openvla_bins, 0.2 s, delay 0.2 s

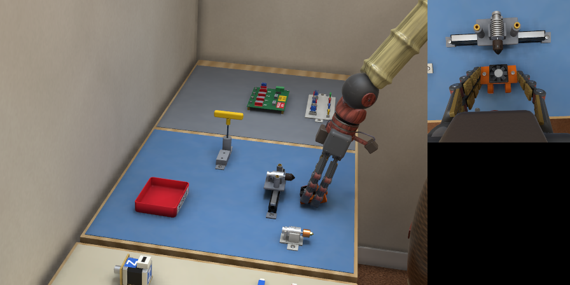R 242 114 1692, -32 83 45, 19 -41 89, 79. Camera 844, 4 -90 -43

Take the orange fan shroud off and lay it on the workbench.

128 128 128 128 128 128 182
